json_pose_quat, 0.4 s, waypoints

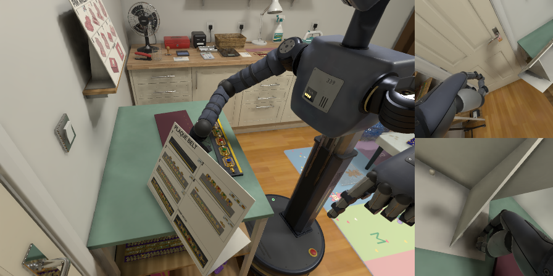R 577 -165 18, 0 0 -100, 100 0 0, 2, tips 15 34 125, 16 59 126, 6 43 74, -10 40 66, -21 39 59. L 397 385 414, 0 0 -100, -100 0 0, 0, tips 33 -78 94, 28 -110 121, 5 -40 64, -10 -38 59, -22 -37 55. Base. Camera 729 474 718, -31 -72 -62, -93 37 3
{"right": {"position": [0.577, -0.165, 0.018], "rotation": [0.001, 0.707, 0.707, -0.001], "gripper": 0.002, "thumb": [0.015, 0.034, 0.125], "index": [0.016, 0.059, 0.126], "middle": [0.006, 0.043, 0.074], "ring": [-0.010, 0.040, 0.066], "little": [-0.021, 0.039, 0.059]}, "left": {"position": [0.397, 0.385, 0.414], "rotation": [0.002, -0.707, 0.708, 0.000], "gripper": 0.000, "thumb": [0.033, -0.078, 0.094], "index": [0.028, -0.110, 0.121], "middle": [0.005, -0.040, 0.064], "ring": [-0.010, -0.038, 0.059], "little": [-0.022, -0.037, 0.055]}, "base": [0.000, 0.000, 0.000]}

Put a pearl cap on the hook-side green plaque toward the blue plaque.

{"right": {"position": [0.578, -0.166, 0.020], "rotation": [0.002, 0.707, 0.707, -0.001], "gripper": 0.000, "thumb": [0.017, 0.047, 0.121], "index": [0.018, 0.048, 0.122], "middle": [0.006, 0.044, 0.071], "ring": [-0.010, 0.040, 0.062], "little": [-0.021, 0.039, 0.056]}, "left": {"position": [0.397, 0.384, 0.414], "index": [0.028, -0.109, 0.122], "middle": [0.006, -0.040, 0.065], "ring": [-0.010, -0.038, 0.058]}}
